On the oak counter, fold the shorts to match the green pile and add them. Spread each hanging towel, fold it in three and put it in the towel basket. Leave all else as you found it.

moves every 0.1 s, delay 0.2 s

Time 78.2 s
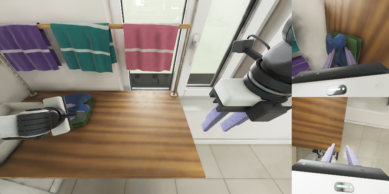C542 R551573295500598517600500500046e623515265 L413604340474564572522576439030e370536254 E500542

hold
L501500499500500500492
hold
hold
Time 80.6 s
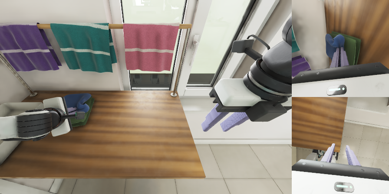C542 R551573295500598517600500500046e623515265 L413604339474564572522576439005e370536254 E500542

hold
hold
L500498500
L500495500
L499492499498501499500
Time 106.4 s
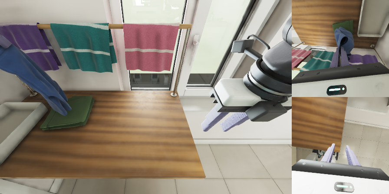C542 R551573295500598517600500500046e623515264 L393529339518595526403522490006e379509260 E500542

hold
hold
hold
hold
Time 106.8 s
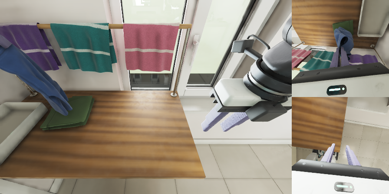C542 R551573295500598517600500500046e623515264 L393529339518595526403522490006e379509260 E500542

hold
hold
hold
hold
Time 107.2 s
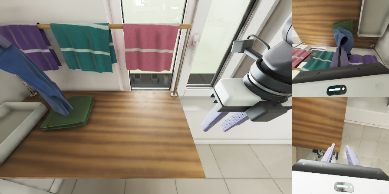C542 R551573295500598517600500500046e623515264 L393529339518595526403522490006e379509260 E500542

hold
hold
hold
hold
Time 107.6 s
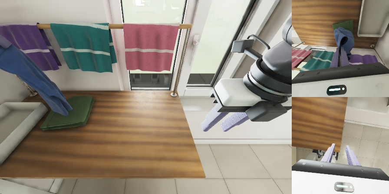C542 R551573295500598517600500500046e623515264 L393529339518595526403522490006e379509260 E500542

hold
hold
hold
hold
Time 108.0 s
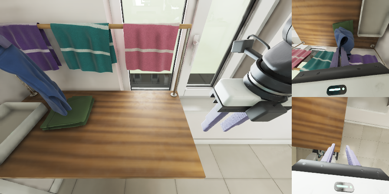C542 R551573295500598517600500500046e623515264 L393529339518595526403522490006e379509260 E500542

hold
hold
hold
hold
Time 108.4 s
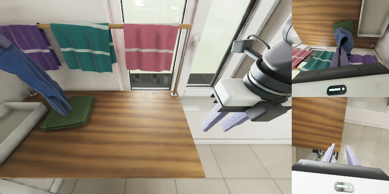C542 R551573295500598517600500500046e623515264 L393529339518595526403522490006e379509260 E500542

hold
hold
hold
hold
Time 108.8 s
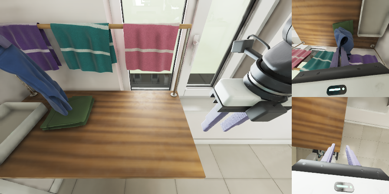C542 R551573295500598517600500500046e623515264 L393529339518595526403522490006e379509260 E500542

hold
hold
hold
hold
